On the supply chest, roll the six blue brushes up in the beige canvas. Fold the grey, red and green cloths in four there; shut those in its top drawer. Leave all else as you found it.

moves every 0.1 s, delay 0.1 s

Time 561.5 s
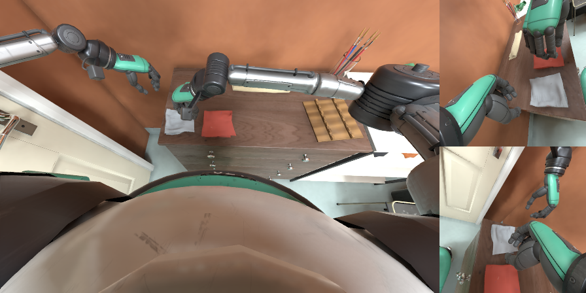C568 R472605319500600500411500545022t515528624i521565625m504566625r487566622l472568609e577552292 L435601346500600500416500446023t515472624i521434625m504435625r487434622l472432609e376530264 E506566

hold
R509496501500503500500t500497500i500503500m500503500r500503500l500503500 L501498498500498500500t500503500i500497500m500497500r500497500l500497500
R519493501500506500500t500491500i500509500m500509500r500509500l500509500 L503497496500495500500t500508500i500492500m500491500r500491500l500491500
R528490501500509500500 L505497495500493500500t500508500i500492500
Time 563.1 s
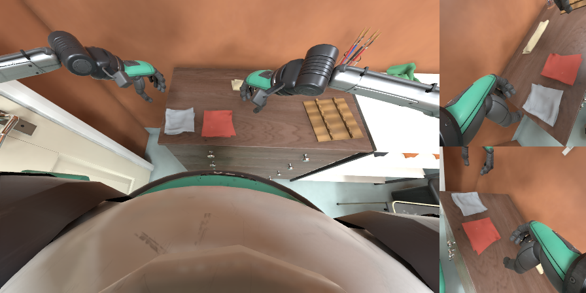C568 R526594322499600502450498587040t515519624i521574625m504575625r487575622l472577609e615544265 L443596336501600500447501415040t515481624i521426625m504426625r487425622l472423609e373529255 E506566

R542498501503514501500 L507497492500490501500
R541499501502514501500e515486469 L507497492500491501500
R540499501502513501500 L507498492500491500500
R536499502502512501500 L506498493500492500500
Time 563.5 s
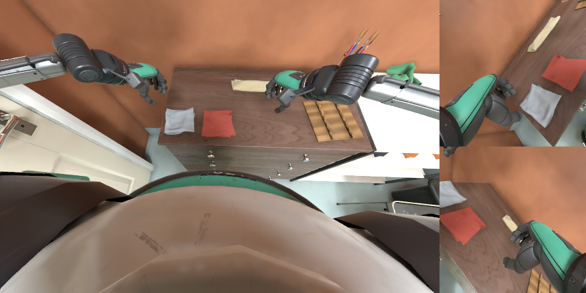C568 R544594323498600507470493595040t515519624i521574625m504575625r487575622l472577609e623539251 L446595332500600500460500408040t515481624i521426625m504426625r487425622l472423609e373529255 E506566

R530500501502510500500 L505499493500493500500
R524499500502508500500 L504499495500494500500
R518500500501506500500 L504499497500496500500
R510500500 L502499498500498500500
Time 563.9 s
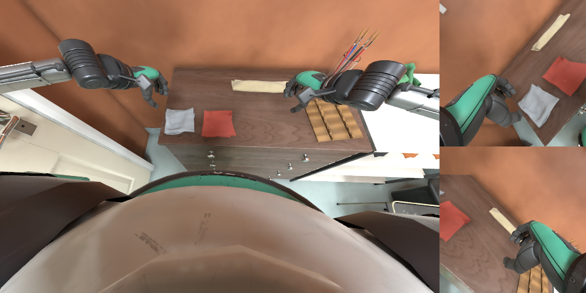C568 R556594323498599510484490598040t515519624i521574625m504575625r487575622l472577609e626535241 L449595330500600500469500405040t515481624i521426625m504426625r487425622l472423609e374529256 E506566

R503500500500501500500
hold
hold
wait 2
R499499501
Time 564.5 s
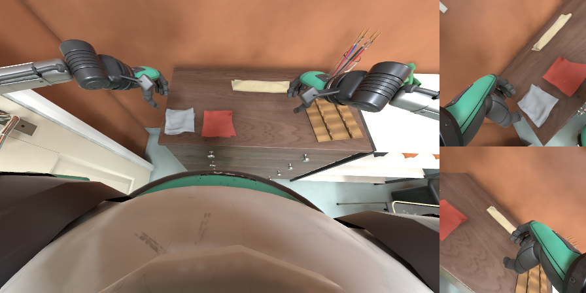C568 R558594323499599510485490598040t515519624i521574625m504575625r487575622l472577609e627534239 L449595329500600500470500405040t515481624i521426625m504426625r487425622l472423609e374529256 E506566

hold
hold
hold
B500499500
B500495500
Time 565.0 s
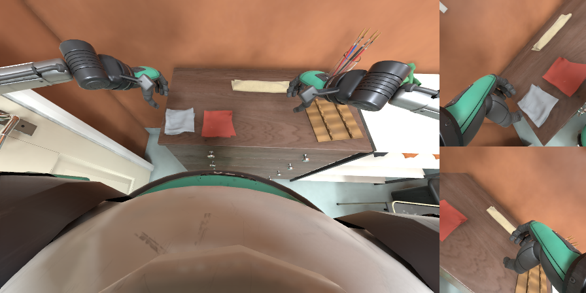C568 R558593323499599510485490598040t515519624i521574625m504575625r487575622l472577609e627534239 L449595329500600500470500405040t515481624i521426625m504426625r487425622l472423609e374529256 E506566

B500490500
L502499500 B500484500
B500478500
B500472500
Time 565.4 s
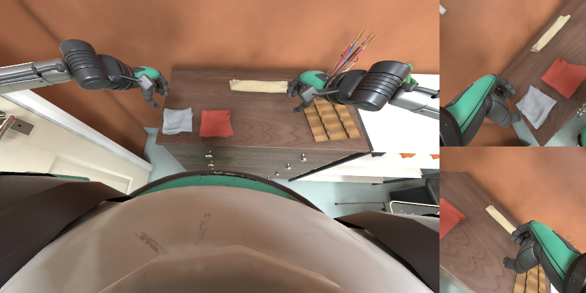C568 R558593323499599510485490598040t515519624i521574625m504575625r487575622l472577609e629534239 L449595329501600500470500405040t515481624i521426625m504426625r487425622l472423609e376529256 E506566

B500468500
B500463500
B500459499
B500455499
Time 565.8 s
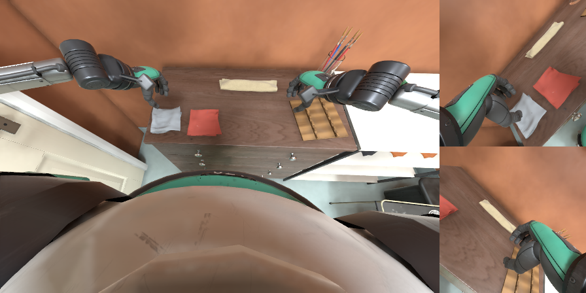C568 R558593323499599510485490598040t515519624i521574625m504575625r487575622l472577609e627534239 L449595329500600500470500405040t515481624i521426625m504426625r487425622l472423609e374529256 E506566

B500452500
B500449500
B500446500
B500444499
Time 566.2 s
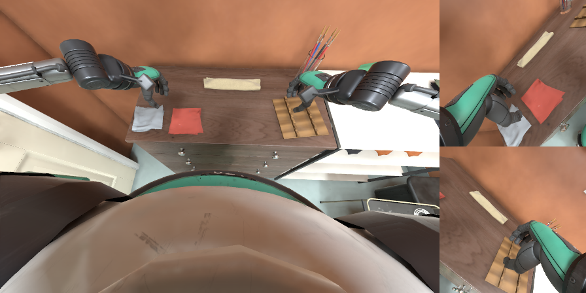C568 R558593323499599510485490598040t515519624i521574625m504575625r487575622l472577609e627534239 L449595329500600500470500405040t515481624i521426625m504426625r487425622l472423609e374529256 E506566

B500442499
B500441500
B500440500
B500441500
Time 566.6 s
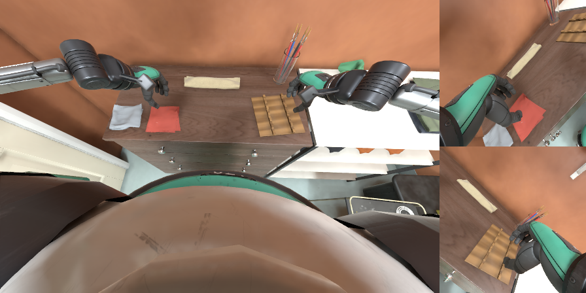C568 R558593323499599510485490598040t515519624i521574625m504575625r487575622l472577609e627534239 L449595329500600500470500405040t515481624i521426625m504426625r487425622l472423609e374529256 E506566

B500441499
B500442499
B500444500
B500446500
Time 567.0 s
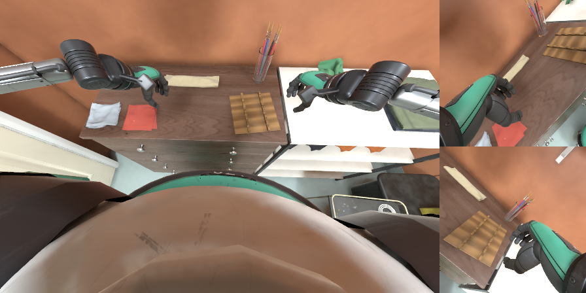C568 R558593323499599510485490598040t515519624i521574625m504575625r487575622l472577609e627534239 L449595329500600500470500405040t515481624i521426625m504426625r487425622l472423609e374529256 E506566

B500448500
B500452499
B500456500
B500459500
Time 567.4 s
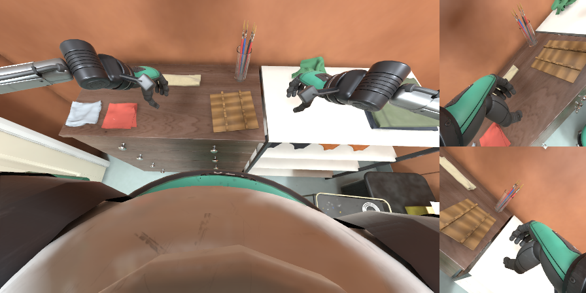C568 R557594323498599510485490598040t515519624i521574625m504575625r487575622l472577609e626534239 L449595329500600500470500405040t515481624i521426625m504426625r487425622l472423609e373529257 E506566

B500463500
B500468499
B500473500
B500478500
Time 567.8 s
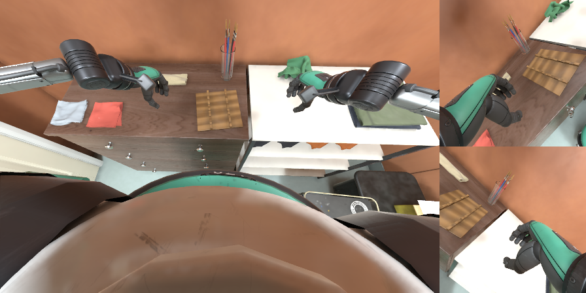C568 R557594323498599510485490598040t515519624i521574625m504575625r487575622l472577609e626534239 L449595329500600500470500405040t515481624i521426625m504426625r487425622l472423609e373529257 E506566

B500484500
B500490500
B500495500
hold
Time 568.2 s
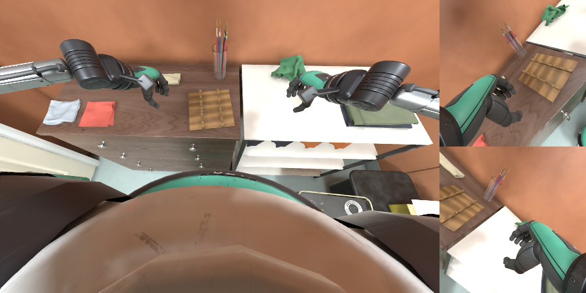C568 R557594323498599510485490598040t515519624i521574625m504575625r487575622l472577609e626534239 L449595329500600500470500405040t515481624i521426625m504426625r487425622l472423609e373529257 E506566

hold
hold
hold
hold
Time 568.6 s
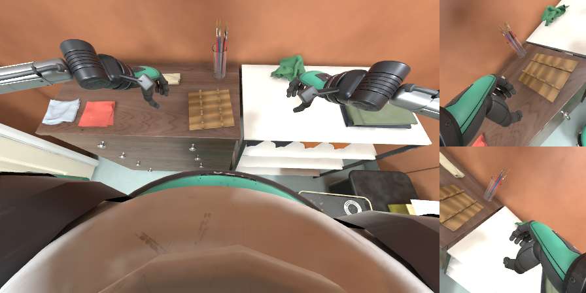C568 R558593323499599510485490598040t515519624i521574625m504575625r487575622l472577609e627534239 L449595329500600500470500405040t515481624i521426625m504426625r487425622l472423609e374529256 E506566

E495498
E476490
E446477
E420464
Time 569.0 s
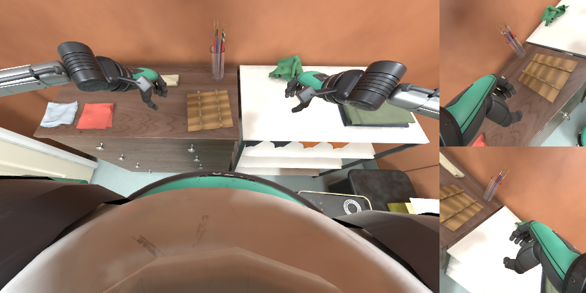C567 R555594325498599510483490598040t515519624i521574625m504575625r487575622l472577609e626535242 L446595328500600500473500404040t515481624i521426625m504426625r487425622l472423609e373529253 E504565

E410460
E423465
hold
hold
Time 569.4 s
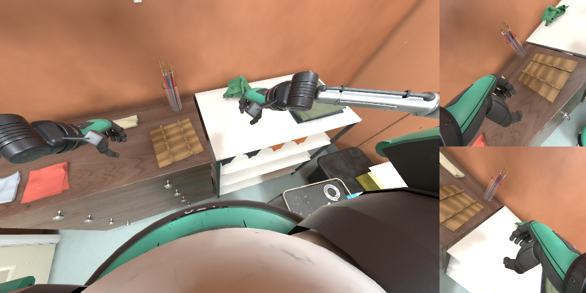C558 R520597335495599509450490586040t515519624i521574625m504575625r487575622l472577609e615538282 L417598301500600500507500400040t515481624i521426625m504426625r487425622l472423609e373533206 E484556

hold
hold
hold
hold
hold
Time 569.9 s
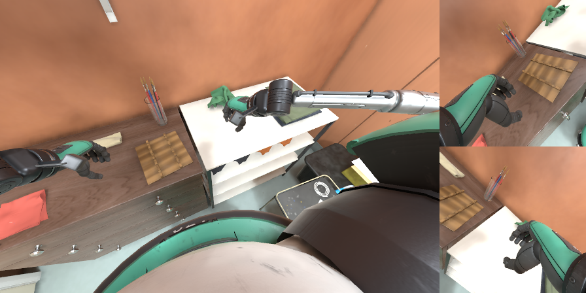C556 R512598336494599508444490582040t515519624i521574625m504575625r487575622l472577609e610538290 L411599294500600500515500401040t515481624i521426625m504426625r487425622l472423609e375533196 E480554

R503502507501501500500
R507504516502502501500
R510506523502503501500
R512507527502504501500
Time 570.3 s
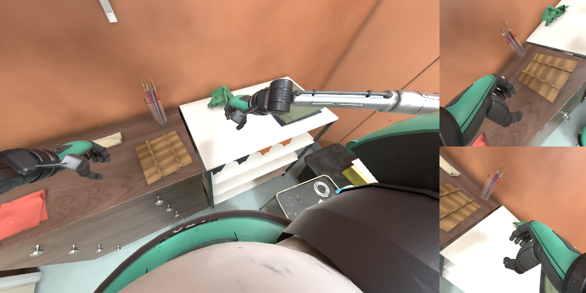C556 R514599341494599510446488583040t515519624i521574625m504575625r487575622l472577609e611539290 L411599294500600500515500401040t515481624i521426625m504426625r487425622l472423609e375533196 E480554

R512508529503504502500
R513508530504504502500
R513508531503504502500
R512507531503504502500
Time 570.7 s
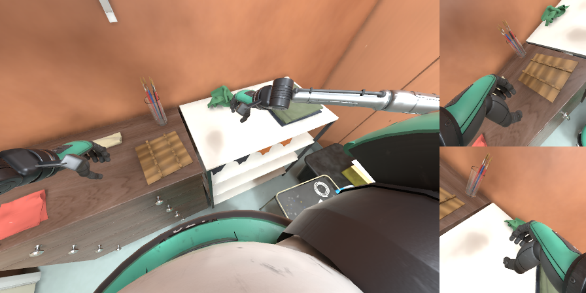C556 R519602354492599515451483586040t515519624i521574625m504575625r487575622l472577609e610539290 L411599294500600500515500401040t515481624i521426625m504426625r487425622l472423609e375533196 E480554

R512508530503504501500
R513508530504504501500
R513507531504504502500
R513507531503504502500
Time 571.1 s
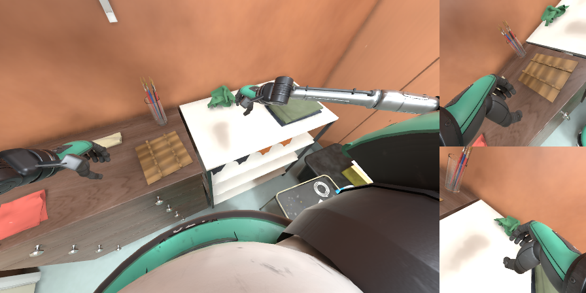C556 R524606367491598520457478587040t515519624i521574625m504575625r487575622l472577609e609541292 L411599294500600500515500401040t515481624i521426625m504426625r487425622l472423609e375533196 E480554

R513508530503505501500
R512508530504505501500
R511507528504504501500
R511506525503503501500
